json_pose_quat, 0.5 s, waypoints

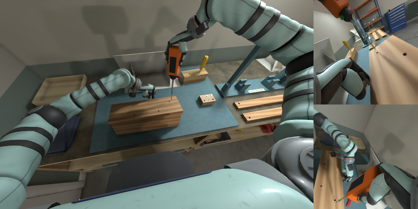R 465 -150 340, -23 9 -97, 73 67 -11, 34, tips 5 13 103, 18 59 105, 9 61 107. L 462 -56 121, -23 -20 -95, -38 92 -10, 0, tips 18 -37 68, 14 -42 105, 5 -36 63. Base. Head -10 52. Camera 105 -13 595, 55 -11 -83, -17 -98 1
{"right": {"position": [0.465, -0.150, 0.340], "rotation": [0.124, -0.405, -0.906, 0.005], "gripper": 0.034, "thumb": [0.005, 0.013, 0.103], "index": [0.018, 0.059, 0.105], "middle": [0.009, 0.061, 0.107]}, "left": {"position": [0.462, -0.056, 0.121], "rotation": [0.134, 0.186, -0.970, 0.075], "gripper": 0.000, "thumb": [0.018, -0.037, 0.068], "index": [0.014, -0.042, 0.105], "middle": [0.005, -0.036, 0.063]}, "base": [0.000, 0.000, 0.000], "head": [-0.176, 0.908]}

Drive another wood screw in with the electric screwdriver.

{"right": {"position": [0.465, -0.138, 0.341], "rotation": [0.129, -0.413, -0.902, 0.005], "gripper": 0.019, "thumb": [0.016, 0.060, 0.083], "index": [0.017, 0.029, 0.091], "middle": [0.005, 0.036, 0.097]}, "left": {"position": [0.462, -0.057, 0.121], "index": [0.014, -0.039, 0.104]}, "head": [-0.173, 0.907]}
